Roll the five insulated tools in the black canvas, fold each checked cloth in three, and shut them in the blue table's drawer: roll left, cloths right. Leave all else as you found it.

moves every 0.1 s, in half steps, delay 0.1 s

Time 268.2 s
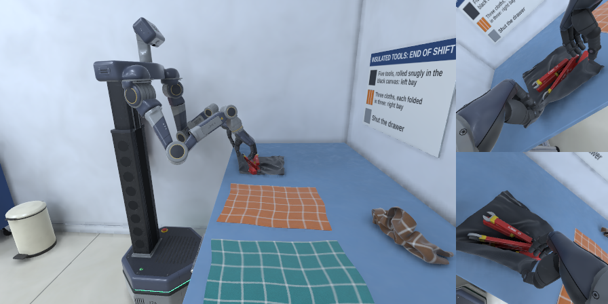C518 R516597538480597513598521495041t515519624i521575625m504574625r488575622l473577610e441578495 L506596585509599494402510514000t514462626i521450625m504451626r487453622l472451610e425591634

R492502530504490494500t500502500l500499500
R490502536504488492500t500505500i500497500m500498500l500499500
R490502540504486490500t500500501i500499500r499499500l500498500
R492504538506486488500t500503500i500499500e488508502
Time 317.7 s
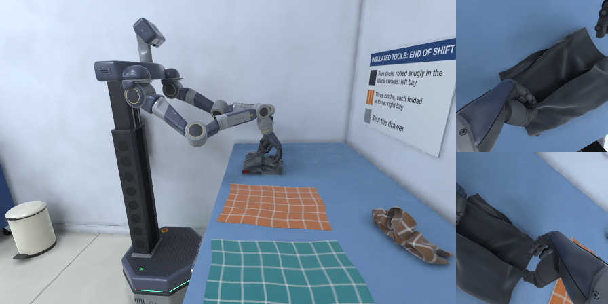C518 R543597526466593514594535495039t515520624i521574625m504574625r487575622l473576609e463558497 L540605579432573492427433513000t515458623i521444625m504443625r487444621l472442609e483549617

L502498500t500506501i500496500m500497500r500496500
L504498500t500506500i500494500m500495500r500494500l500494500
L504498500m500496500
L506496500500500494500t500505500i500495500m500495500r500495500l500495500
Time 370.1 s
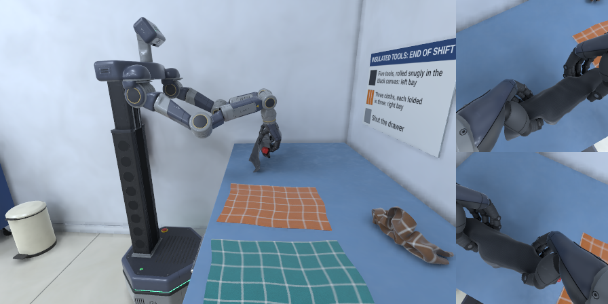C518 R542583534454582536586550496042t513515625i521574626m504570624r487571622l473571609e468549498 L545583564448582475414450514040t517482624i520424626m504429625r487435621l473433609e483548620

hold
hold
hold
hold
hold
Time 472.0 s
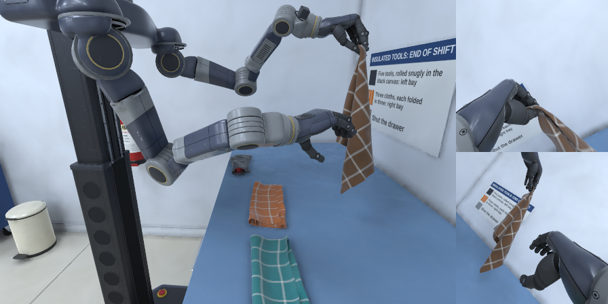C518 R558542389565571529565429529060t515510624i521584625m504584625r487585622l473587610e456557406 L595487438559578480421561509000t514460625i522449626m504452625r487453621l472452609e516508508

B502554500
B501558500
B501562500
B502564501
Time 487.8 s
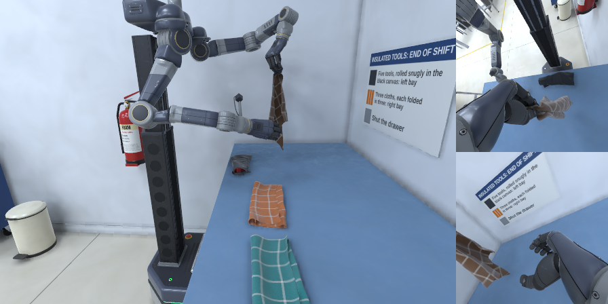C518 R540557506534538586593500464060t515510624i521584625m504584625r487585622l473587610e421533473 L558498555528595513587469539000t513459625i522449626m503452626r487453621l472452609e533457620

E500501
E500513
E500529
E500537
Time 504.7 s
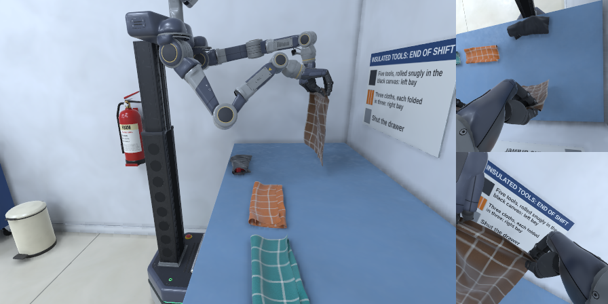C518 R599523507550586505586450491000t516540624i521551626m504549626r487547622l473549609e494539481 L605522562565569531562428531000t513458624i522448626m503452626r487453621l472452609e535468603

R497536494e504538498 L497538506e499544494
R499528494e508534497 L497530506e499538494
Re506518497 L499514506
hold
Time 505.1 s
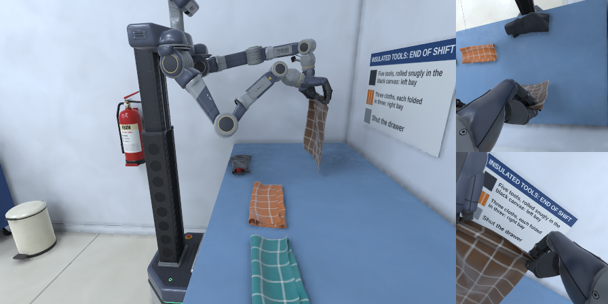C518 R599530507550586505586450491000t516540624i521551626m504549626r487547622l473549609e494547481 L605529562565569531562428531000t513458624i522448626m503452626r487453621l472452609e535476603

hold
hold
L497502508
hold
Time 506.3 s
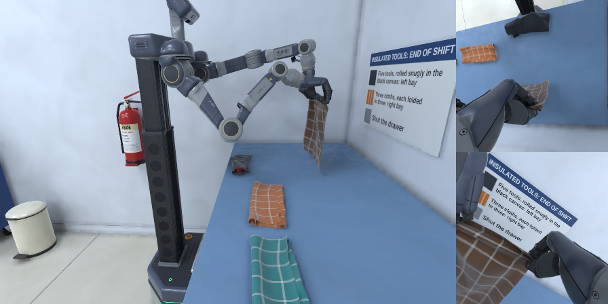C518 R599530507550586505586450491000t516540624i521551626m504549626r487547622l473549609e499552480 L605529562565569531562428531000t513458624i522448626m503452626r487453621l472452609e534481602

Re520514496 Le497522486
R497498494e516512496 Le497520486
Re512510497 Le499518488
R498500496 L499502508
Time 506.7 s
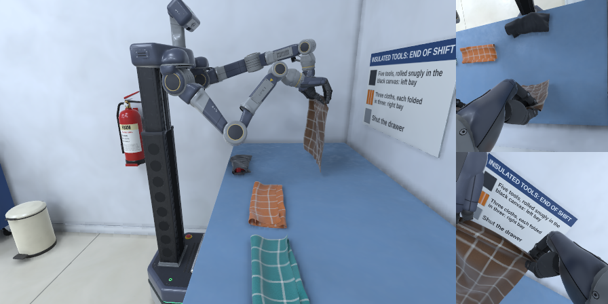C518 R599530507550586505586450491000t516540624i521551626m504549626r487547622l473549609e503555480 L605529562565570531562428531000t513458624i522448626m503452626r487453621l472452609e533485600

hold
L497502506
hold
hold
hold
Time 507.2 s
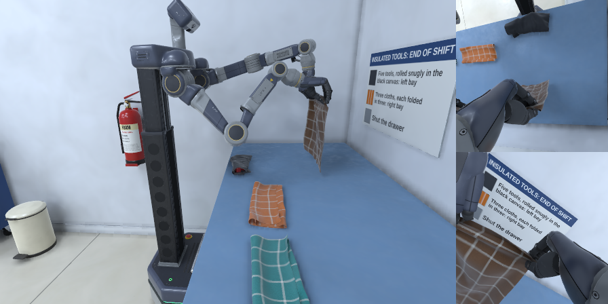C518 R599530507550586505586450491000t516540624i521551626m504549626r487547622l473549609e504556480 L605529562565569531562428531000t513458624i522448626m503452626r487453621l472452609e533486599

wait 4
R497502494 L497502506
R497504494 L497506508
R493508495 L493512509
R491512495 L491516509502500502500
R489516495500502502500 L489518511
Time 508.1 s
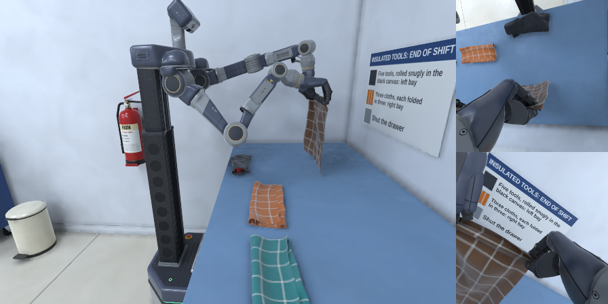C518 R599531507550586505586450491000t516540624i521551626m504549626r487547622l473549609e503557480 L605530562565569531562428531000t513458624i522448626m503452626r487453621l472452609e533486600

R485518494 L485522512500498502500
R481522494500500502500 L479526512500498504500
R477524494500500502500 L477528512500498504500
R471526495500502504500 L473528511498498504500
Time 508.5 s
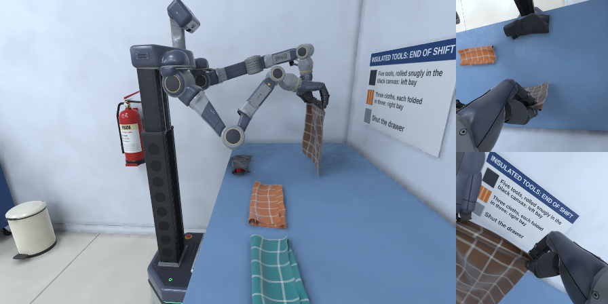C518 R596535507549587505587451491000t516540624i521552626m504548626r487547622l473549609e500560480 L602535563564571531564429531000t513458624i522448626m503452626r487453621l472452609e534488604

R467526495 L467528512498498504500
R466526498500502502500 L463530512498500504500
R462528498500500504500 L461530512498500504500e497508530
R462530498501500506500 L461530512501498506500
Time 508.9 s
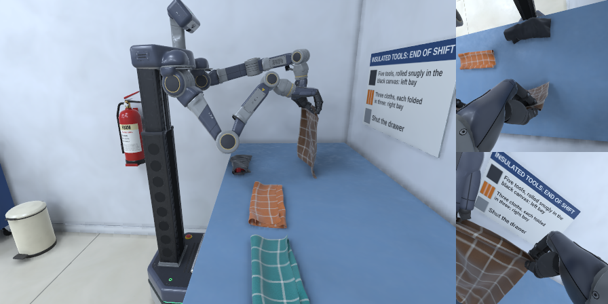C518 R590541508548588505588453491000t517540624i521552626m504548626r487547622l473549609e494565481 L595541563562573530566431532000t513458624i522448626m503452626r487453621l472452609e534491611

R462530498 L463530510501498506500
R461530496500502504500 L461532510498498504500
R460532498501502506500 L459534512498498504500
R460532498501500506500 L459534512499500506500
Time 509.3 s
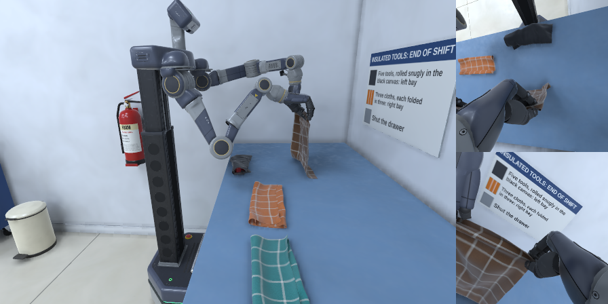C518 R582547509545589506589456491000t517540624i521552626m504548626r487547622l473549609e488570482 L587547564559575529568434533000t513458624i522448626m503452626r487453621l472452609e533493617

R460532498501500506500 L459532510499500506500
R458532498501500506500 L457534511499498506500e495512525
R458532498501502506500i499489496 L457534511499498506500e493512527
R456532499501502506500 L457534511499500506500e496516521
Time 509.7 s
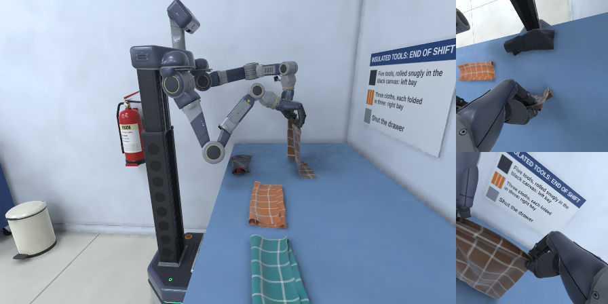C518 R573555510541591506591460491000t517540624i521552626m504548626r487547622l473549609e479575484 L579555565556578527570437534000t513458624i522448626m503452626r487453621l472452609e532496622

R456532499501500506500 L455534511e494516523
R458532498501500506500 L455534511498498504500e494518523
R458532498501500506500 L455532511499498506500e494516521
R456530499501500506500 L455532511499500506500
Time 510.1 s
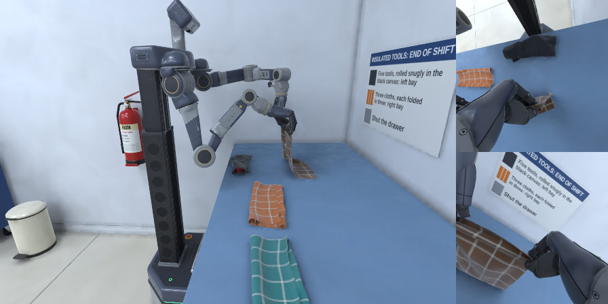C518 R564562511537593507593463490000t517540624i522552626m504548626r487547622l473549609e469579487 L569562566554580526572440535000t513458624i522448626m503452626r487453621l472452609e531499628

R456530499 L455532509499500506500
R458530500500502504500 L457532509
R458530500501502506500 L455532511498498504500
R458530498501500506500 L455532509499498506500
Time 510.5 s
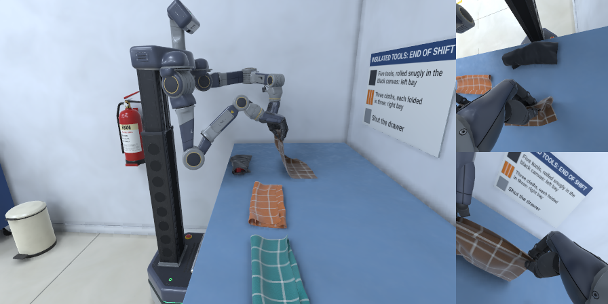C518 R555568512534594507594467490000t517540624i522552626m504548626r487547622l473549609e458582491 L560568567551582525574443536000t513458624i522448626m503452626r487453621l472452609e530503632

R456530499499500506500 L455530509e494512515
R456530499 L455530509500500504500e494510515
R456530501500500504500 L455530509498500504500
R458528500501502506500 L455530509499500506500
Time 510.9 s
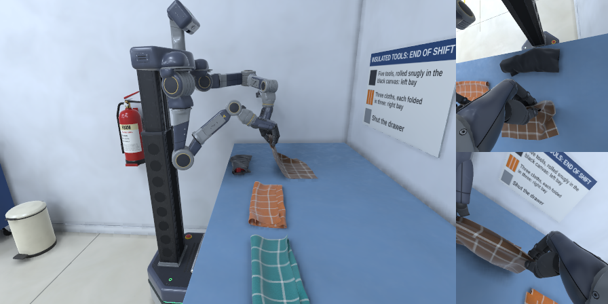C518 R545575513530595507595470490000t517540624i522552626m504548626r487547622l473549609e445583496 L551575568549584524576446537000t513458624i522448626m503452626r487453621l472452609e528506635

R458528498501502506500e439484529 L455530509
R456530499501500506500e433480533 L455530509498498504500
R456530501500500504500e435480531 L453530509498498504500
R456528501500500504500 L453528509499500506500
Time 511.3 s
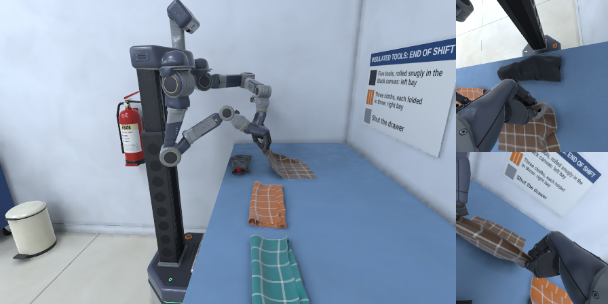C518 R536582514526596508596475490000t517540624i522552626m504548626r487547622l473549609e431580502 L542582569546586522577449538000t513458624i522448626m503452626r487453621l472452609e527509638

R456526501500500504500 L455528509
R462524498500502504500 L458526506500500504500
R468520497500500504500 L464520506500500504500
R474516497 L475514507
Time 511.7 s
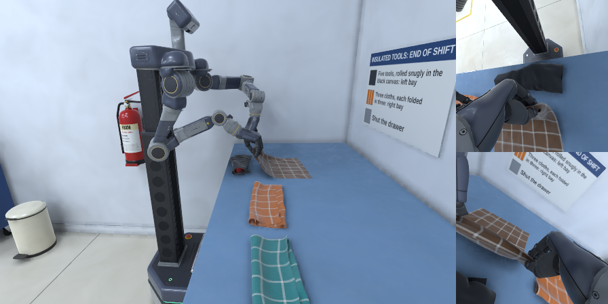C518 R527588515523597509597478489000t517540624i522552626m504548626r487547622l473549609e418575507 L533588571544587521579451538000t513458624i522448626m503452626r487453621l472452609e525514640

R482510498 L483510506500498502500
R490504497498502500500 L488506503
L492502503
hold
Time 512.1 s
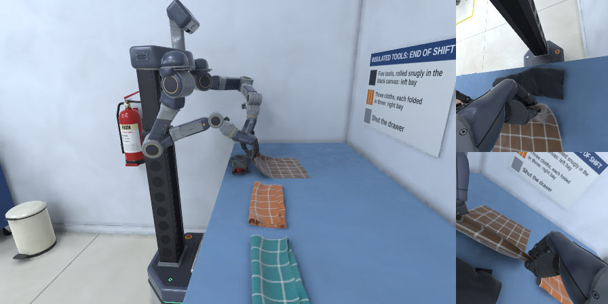C518 R524590515522597508597479490000t517540624i522552626m504548626r487547622l473549609e413572509 L529590571543588521579452539000t513458624i522448626m503452626r487453621l472452609e524515641

hold
R504500498500500504500 L498500504500500504500
R510500499501500508500 L503500508499500506500
R516502500503500510500 L507502511497500508500
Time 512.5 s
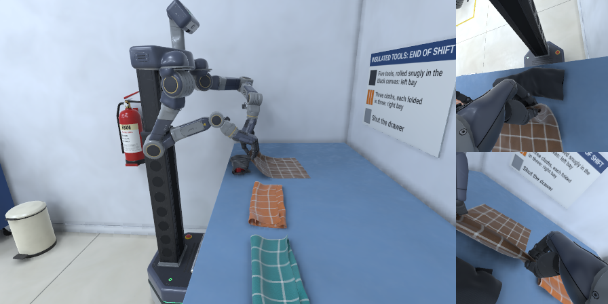C518 R524590515520598508598481490000t517540624i522552626m504548626r487547622l473549609e415573508 L530590571541589521580454539000t513458624i522448626m503452626r487453621l472452609e524516641

R522502502501500514500 L511502513495500511500e491502511
R528502503502500520500 L515502512494500515500
R532504503502500522500 L520504514492500517500
R534508500503500524500 L523508512492500519500
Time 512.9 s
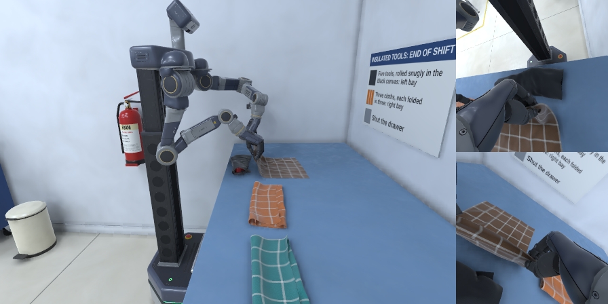C518 R529591517508599510599493490000t517540624i522552626m504548626r487547622l473549609e429579503 L533591573533593516584463541000t513458624i522448626m503452626r487453621l472452609e522517644

R534510500503502524500 L523510510492500519500
R532512499503502524500 L525512507494500517500
R532514499503500524500 L525514507494498517500
R532518499503500524500 L527516507492500517500
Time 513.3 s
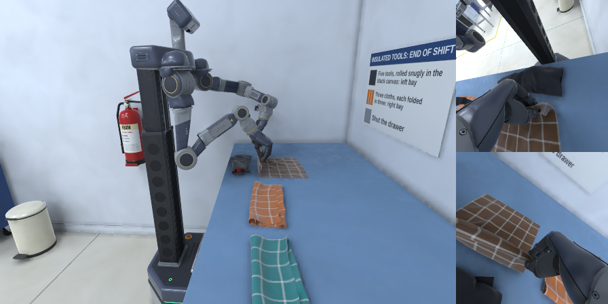C518 R536594518490599512599511489000t517540624i522552626m504548626r487547622l473549609e450582493 L538594574520597510588477543000t514458624i522448626m503452626r487453621l472452609e521521644

R530520499503500524500 L527518507492500517500
R530520497503500524500 L527520507494500517500
R530520497505500526500 L525522505494500517500e511516475
R528522497505500526500 L525522505492500517500
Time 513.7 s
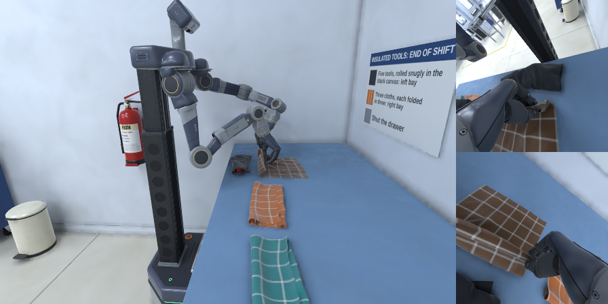C518 R542598518472595513595529490000t517540624i522552626m504548626r487547622l473549609e467580487 L544598575508600504590491544000t514458624i522448626m503452625r487453621l472452609e522526641

R526524497503502526500 L523524506492500517500
R526526497503502528500 L521524506494500517500
R526526497503500528500 L521524506494500517500
R524528495503500526500 L521526504494500515500
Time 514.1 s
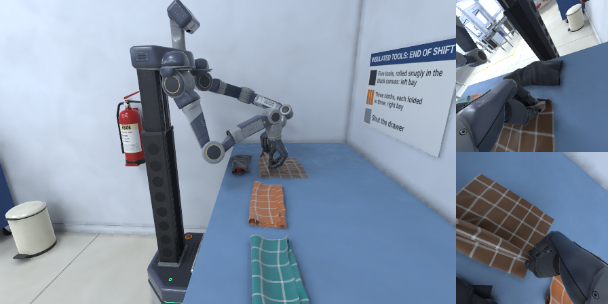C518 R548603518453587515587548490000t517540624i522552626m504548626r487547622l473549609e480575485 L549603576495600498590506544000t514458624i522448626m503452625r487453621l472452609e524531634

R522528496505500526500 L519528504494500515500
R518526496504500522500 L517524504493500513500
R514522497502502516500 L512520503495500511500
R510514497501502510500 L506514503497500506500
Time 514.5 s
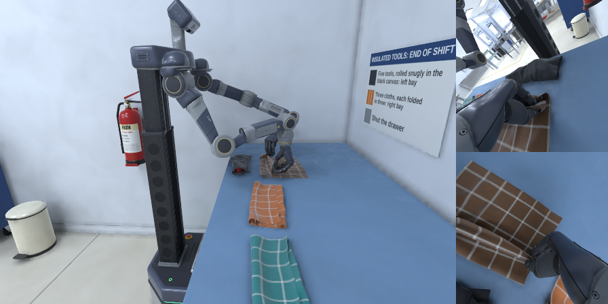C518 R552609518438577517577563492000t517540624i522552626m504548626r487547622l473549609e490569485 L554609576484598492588518543000t514458624i522448626m503452625r487453621l472452609e527535625

R506510497501500506500 L500510504498500504500
R502506498500500504500 L498506502
hold
R498498496
